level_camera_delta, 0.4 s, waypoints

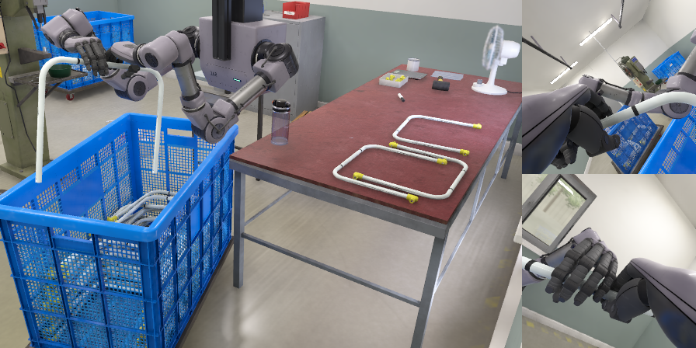R -442 356 1401, 49 77 -42, 58 -64 -51, 0, tips 14 42 122, 21 48 125, 5 46 123, -10 42 119, -30 56 108. L -411 371 1472, -51 77 39, 56 64 -53, 22, tips 15 -27 124, 22 -66 125, 5 -63 125, -12 -63 122, -32 -65 109. Base. Camera 1522, 1 43 90, 100 -3 0

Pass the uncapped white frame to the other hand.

R500499500t507530484i498475486m500494497r500500500l499500500 L500500500500500500487t500494500i500506500m500508500r500508500l500499500
